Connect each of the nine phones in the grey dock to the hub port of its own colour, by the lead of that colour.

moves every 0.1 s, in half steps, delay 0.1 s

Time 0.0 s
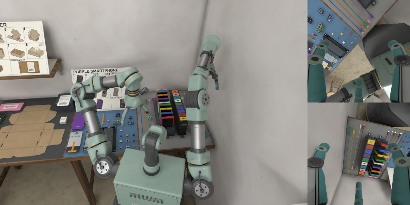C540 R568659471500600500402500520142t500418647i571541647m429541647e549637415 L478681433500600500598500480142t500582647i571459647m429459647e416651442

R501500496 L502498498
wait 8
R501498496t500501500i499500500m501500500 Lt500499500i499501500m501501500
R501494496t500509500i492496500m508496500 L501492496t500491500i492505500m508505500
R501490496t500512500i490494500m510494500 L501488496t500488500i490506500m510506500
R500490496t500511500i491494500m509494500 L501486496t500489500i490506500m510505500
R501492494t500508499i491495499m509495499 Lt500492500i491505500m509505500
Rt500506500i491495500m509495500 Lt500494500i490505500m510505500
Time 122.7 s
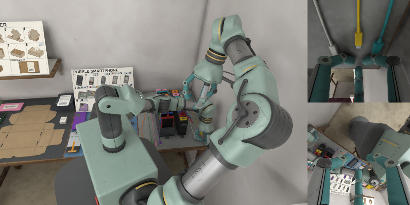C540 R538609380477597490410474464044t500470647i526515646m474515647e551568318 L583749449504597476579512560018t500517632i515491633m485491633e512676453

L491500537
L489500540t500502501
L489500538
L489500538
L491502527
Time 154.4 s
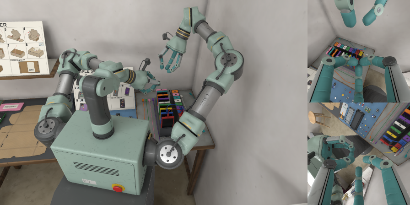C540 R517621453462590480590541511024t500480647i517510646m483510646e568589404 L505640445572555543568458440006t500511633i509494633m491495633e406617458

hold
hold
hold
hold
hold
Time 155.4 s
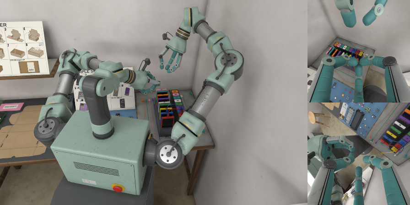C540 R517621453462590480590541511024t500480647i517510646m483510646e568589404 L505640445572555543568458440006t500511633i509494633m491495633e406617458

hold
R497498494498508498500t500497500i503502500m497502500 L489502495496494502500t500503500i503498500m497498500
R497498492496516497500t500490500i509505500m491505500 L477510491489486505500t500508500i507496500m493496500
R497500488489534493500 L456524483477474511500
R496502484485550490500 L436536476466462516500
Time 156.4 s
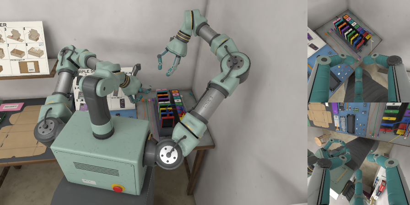C540 R517622450461591485588531463044t500470647i526515646m474515646e571589400 L488651440546578543589457482022t500519633i516490633m484491633e406612457

R495506478474576485500e507488477 L403556470449442527500
R495506478474576485500 L404556472449442527500
R495506478474576487500 L404556472449442527500
R495504478476576487500 L404558472449442527500
R497504478476576485500 L408556471451444526500
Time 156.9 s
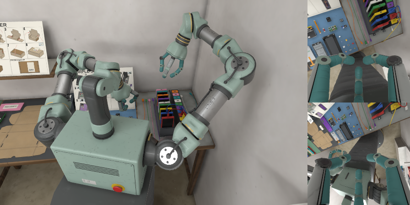C540 R516624446463592489560514421044t500470647i526515646m474515646e574587395 L469663434518595525592475530022t500519633i516490633m484491633e403617458

R497504478476576485500 L416550474457450524500
R497504478476576485500 L429542479464458519500
R495504478476576485500e494480481 L450528484475470513500
R495506478476576485500e490480481 L470516490485482508500
R495504478476576487500e488478483
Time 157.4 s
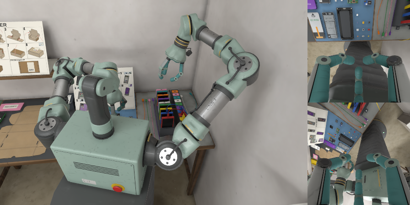C540 R516625443467594491514496401044t500470647i526515646m474515646e574584391 L454672430501600502580498560022t500519633i516490633m484491633e395629460

R497506478476576487500
R497504478476576487500
R497504478476576485500
R497506478474576485500e491488495
R497504478474576485500e494496499
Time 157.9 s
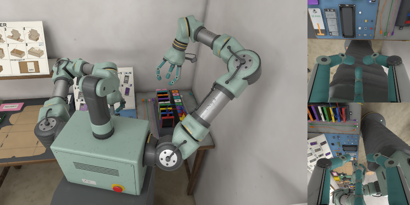C540 R516627439472596492463481409044t500470647i526515646m474515646e573580387 L454672429500600500579500561022t500519633i516490633m484491633e394630460

R497506478474576485500
R498504480476576487500e496500502
R498504480478570487500e501504506
R498504482480562488500
R496502486487546492500
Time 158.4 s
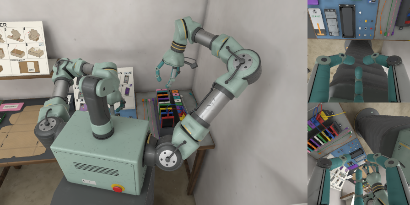C540 R516628436476596489423474441044t500470647i526515646m474515646e572579385 L454672429500600500579500561022t500519633i516490633m484491633e394630460

R497500492491530495500
R497498494
hold
R498498496
hold
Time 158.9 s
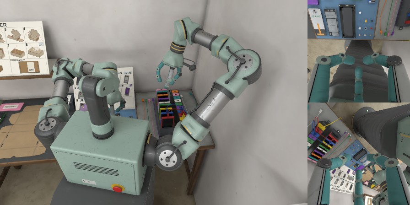C540 R516628434477597488414474457044t500470647i526515646m474515646e572579385 L454672429500600500579500561022t500519633i516490633m484491633e394630460

hold
B499501500
B495508497
B487520492
B480531488
B479532488
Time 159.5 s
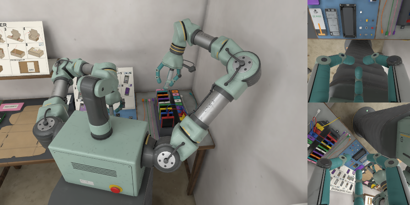C540 R514629432476596488413473458044t500470647i526515646m474515646e569579383 L451673428499600500580501560022t500519633i516490633m484491633e391630459

B484525492
hold
hold
hold
hold
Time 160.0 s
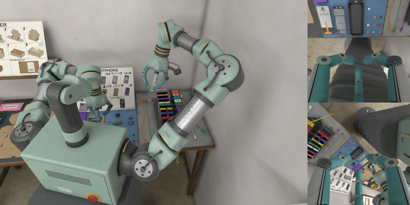C540 R502628426477597489412475459044t500470647i526515646m474515646e558579376 L440672423500600500581500559022t500519633i516490633m484491633e383630456

hold
hold
hold
hold
hold
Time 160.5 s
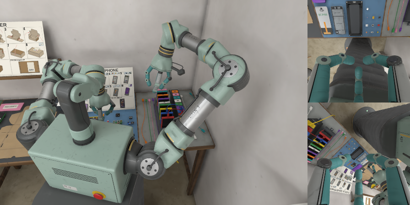C540 R503628426477597489412474459044t500470647i526515646m474515646e559579376 L441672423500600500581500559022t500519633i516490633m484491633e383630456

hold
hold
hold
hold
R496500497502490500500
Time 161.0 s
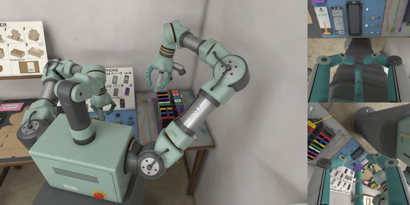C540 R505629427476596489412474459044t500470647i526515646m474515646e559579376 L442672424500600500581500559022t500519633i516490633m484491633e383630456

R500508500504476498500
R509520505510450497500
R513528510513428494500
R518536512515410494500
R520538512517402494500
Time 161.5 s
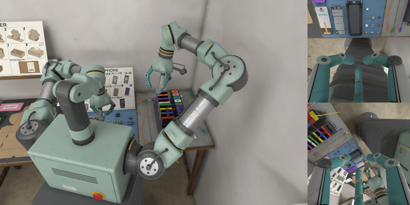C540 R506632428481597488426478437044t500470647i526515646m474515646e559580378 L442672424500600500581500559022t500519633i516490633m484491633e383630456

R520540512517398494500
R519540510519398494500e502514518
R519542510519398494500e504514514
R519542510519398494500t500504500i497498500m503498500e507514511
R522542511517396494500t500505500i496498500m504498500e513518510
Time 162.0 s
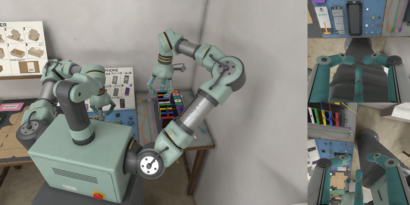C540 R510640431493599491481490402044t500470647i526515646m474515646e560583381 L442672424500600500581500559022t500519633i516490633m484491633e383630456

R524544511517396494500t500505500i496498500m504498500e517522508
R527548509516396496500t500501500i499499500m501499500
R529552506512396497500t500505498i495497498m505497498
R535556504508396499500t500501500i498499500m502499500
R537560503506396499500t500503499i496498499m503498499
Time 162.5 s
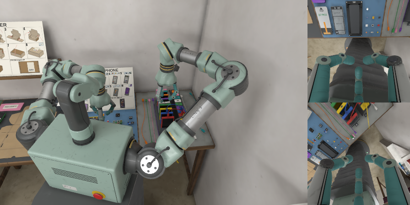C540 R516650433499600499548499412032t500477646i521512646m479512646e563588382 L442672424500600500581500559022t500519633i516490633m484491633e383630456

R541564503502396500500t500505499i494497498m506496498
R541566503502396500500t500499501i501500501m499500501
R541566503500396500500e528538500
R540564501502394500500
R540564501500394500500
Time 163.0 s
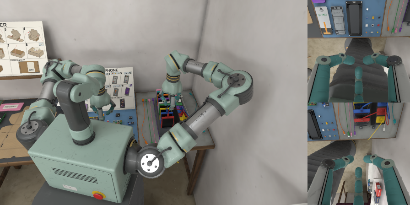C540 R524662434500600500593500463030t500477647i520511646m480511646e570596382 L442672424500600500581500559022t500519633i516490633m484491633e383630456

R540566501502394500500
R542576497502396498500
R544588495504396498500
R547606486505396495500
R550618480507396493500e540578485
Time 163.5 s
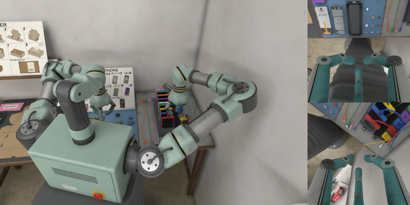C540 R532677434500600501595500532032t500476647i521511647m479512647e576604381 L442672424500600500581500559022t500519633i516490633m484491633e383630456

R553628475509396491500e546592478
R553630473511396491500e547602470
R547618476511396489500e542598466
R538600479513400488500e534582465 L498498498
R524566485511420491500
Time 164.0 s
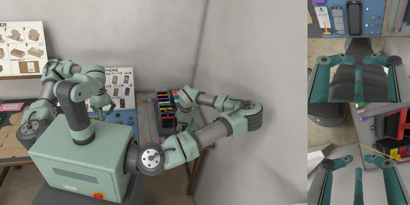C540 R543702431503600508553492585032t500476647i521511647m479512647e584621376 L442672423500600500581500559022t500519633i516490633m484491633e383630456

R513536490507444493500
hold
R500504498502486498500
hold
hold
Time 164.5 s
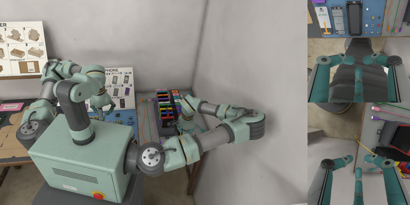C540 R545708430503599513524487596032t500476647i521511647m479512647e587627372 L442672424500600500581500559022t500519633i516490633m484491633e383630456

hold
hold
R496506500498498500500
R495516505494496501500
R492538515490494501500
R489556524484492504500
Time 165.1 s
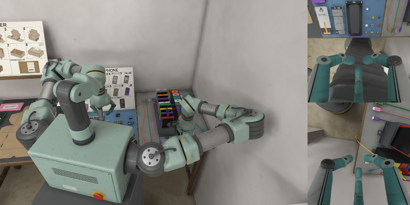C540 R545710430503599512522488597032t500476647i521511647m479512647e587628372 L442672423500600500581500559022t500519633i516490633m484491633e383630456

R488570530482490504500
R488576530482490504500
R491574525486492502500
R492568519
R496560515496498500500
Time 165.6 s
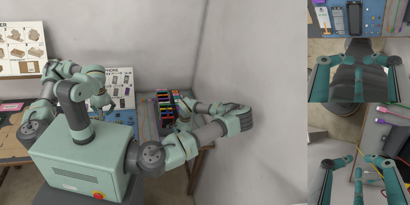C540 R544724435500600501517499599032t500476647i521511647m479512647e583633384 L442672424500600500581500559022t500519633i516490633m484491633e383630456

R498554512
R499548510
R497540508
R497526504
R498514502
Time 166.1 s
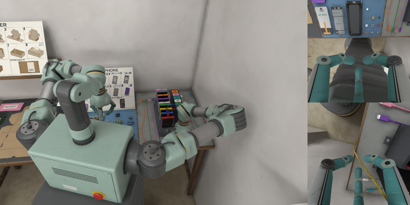C540 R543734438500600499516501599032t500476647i521511647m479512647e580639390 L442672424500600500581500559022t500519633i516490633m484491633e383630456

hold
hold
hold
hold
Rt500509500i492496500m507496500
Rt500513500i489494500m510494500
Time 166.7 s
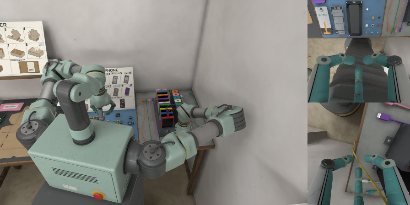C540 R544736438500600500516500599032t500476647i521511647m479512647e580640390 L442672424500600500581500559022t500519633i516490633m484491633e383630456

Rm511494500
Rt500504498i494497498m506497498
Rt500502499i497498499m503499499
Rt500503499i496498498m503498498
Rt500507498i493496497m506496497
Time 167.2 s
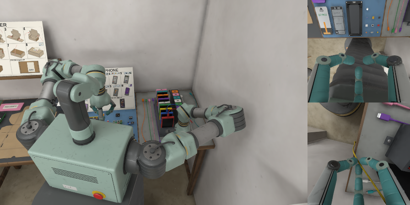C540 R544736438500600500516500599007t500488646i510505646m490506646e580640390 L442672424500600500581500559022t500519633i516490633m484491633e383630456

Rt500509496i490494494m510494494
Rt500499500i500500501m499500500
Rt500502499i497499499m503499499
Rt500505497i493496496m507496496
Rt500507497i492496495m509495496
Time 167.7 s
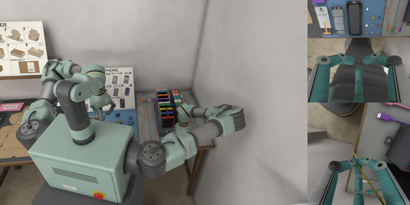C540 R544736438500600500516500599002t500491645i507504645m492504645e580640390 L442672424500600500581500559022t500519633i516490633m484491633e383630456

Rm509496495
hold
Rm508496496
Rt500505497i493496496m507497496
Rt500504498i494497497m506497497
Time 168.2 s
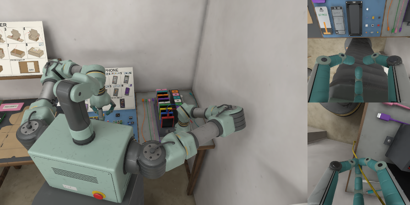C540 R544736438500600500516500599000t500492645i507504645m492504645e580640390 L442672424500600500581500559022t500519633i516490633m484491633e383630456

R498496498
R497488494
R497478490t500503498i495498497m505498497
R496460480m505498498
R495442472t500503499i496498498
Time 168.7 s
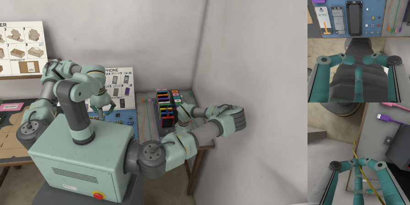C540 R543734437500600500516500599001t500492645i507504645m492504645e580639390 L442672424500600500581500559022t500519633i516490633m484491633e383630456

R494424468t500504498i494497497m506497497
R494410470t500506497i492496496m508496496
R495400472t500505497i493497496m507497496
R493394475t500504498i494497497m506498497
R491392479t500503499i495498498m505498498
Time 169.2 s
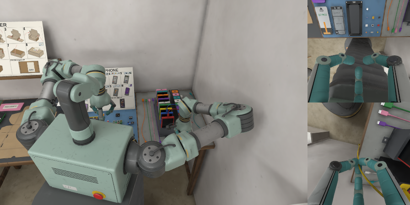C540 R543719432500600500516500599001t500492645i507503645m492504645e583632383 L442672424500600500581500559022t500519633i516490633m484491633e383630456

R490390483i496498498m504498498e499442476
R488390487e496444480
R489394493498502500500t500502499i497499499m503499499e492444485
R486410500498506500500t500501499i498500499m502500499
R485426508500510500500t500501500i499500500m501500500
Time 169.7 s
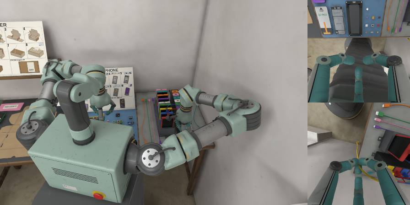C540 R541699430500600500516500599001t500492646i507504646m492504645e584622377 L442672424500600500581500559022t500519633i516490633m484491633e383630456

R484446518500514500500
R483458524500518500500t500500501
R483466526500520500500i499500500m501500500
R481470529500520500500
R481472529500522500500
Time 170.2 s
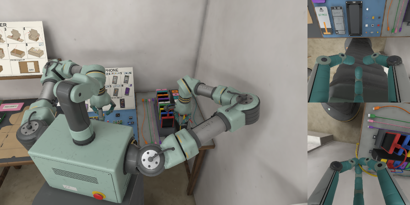C540 R539690434499600500527501596003t500492647i508504646m491505646e581616379 L442672424500600500581500559022t500519633i516490633m484491633e383630456

R481472527500520500500
R485476522500518500500
R486480518500514500500
R491486511
hold
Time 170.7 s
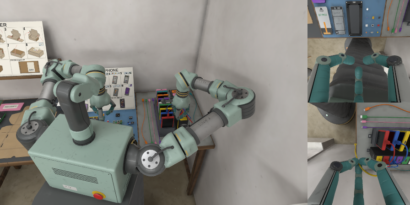C540 R536685439499600499538501592003t500491647i508504646m491505646e578613383 L442672424500600500581500559022t500519633i516490633m484491633e383630456

hold
hold
hold
hold
hold
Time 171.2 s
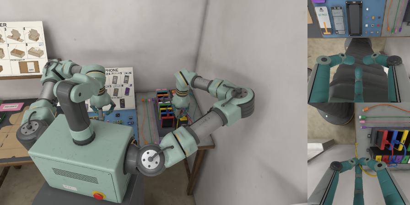C540 R536685439499600499539501592003t500491647i508504646m491505646e578613384 L442672424500600500581500559022t500519633i516490633m484491633e383630456

hold
hold
hold
hold
hold
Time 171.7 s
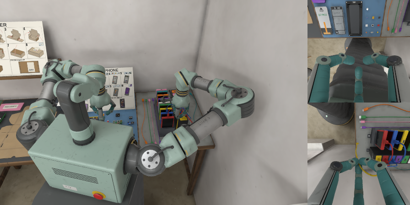C540 R536685439499600499539501592003t500491647i508504646m491505646e578613384 L442672424500600500581500559022t500519633i516490633m484491633e383630456

hold
hold
hold
hold
hold
R498496498500502498500
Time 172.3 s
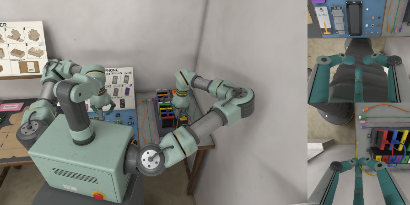C540 R536685439499600499539501592003t500491647i508504646m491505646e578613384 L442672424500600500581500559022t500519633i516490633m484491633e383630456

R496498499500506498500
R492500499500510498500
R486504498500518500500
R479506497502528500500
R477508497502534500500
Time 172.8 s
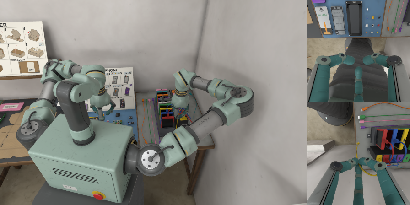C540 R535686439500600499545501589003t500491647i508504646m491505646e577613385 L442672424500600500581500559022t500519633i516490633m484491633e383630456

R475510497502540500500
R473510497500542500500
R473512497500542500500
R473512497500542500500
R476512499500540500500
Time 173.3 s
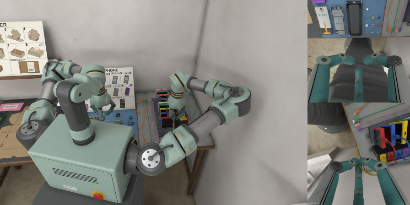C540 R530688439500600500566500575003t500491647i508504646m491505646e577614387 L442672424500600500581500559022t500519633i516490633m484491633e383630456

R486512500500534500500
R500512500500526500500
R520514501500516500500
R537514503
R551514508
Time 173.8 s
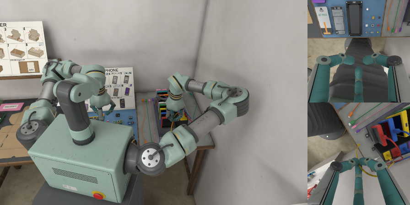C540 R530691439500600500580500561003t500491647i508504646m491505646e576617389 L442672424500600500581500559022t500519633i516490633m484491633e383630456

R562514508
R568514510
R572514511
R572520511
R572524513
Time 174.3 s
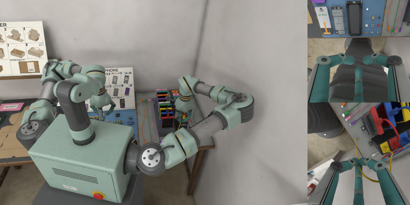C540 R542694442499600499580501560003t500491647i508504646m491505646e580620384 L442672424500600500581500559022t500519633i516490633m484491633e383630456

R570530513
R570534513
R568538514e506520499
R566542514e504520501
R562548512
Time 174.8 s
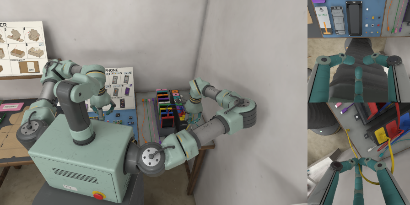C540 R556701445499600499580501560003t500491647i508504646m491505646e582624382 L442672424500600500581500559022t500519633i516490633m484491633e383630456

R558554513
R554556513
R550560512
R544562513
R540566513
